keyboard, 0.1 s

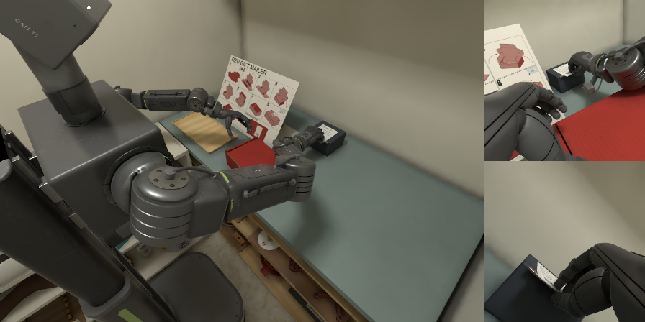R 259 629 761, 55 70 45, 54 -71 45, 4, tips 13 33 104, 18 48 105, 3 50 105, -11 47 102, -23 46 91. L -35 572 740, 33 85 -40, -89 15 -42, 61, tips 12 -2 104, 17 -77 105, 3 -76 106, -11 -77 102, -23 -78 91. Base. Camera 1488, -4 70 72, 100 6 0

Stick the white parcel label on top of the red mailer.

R> r3 x4
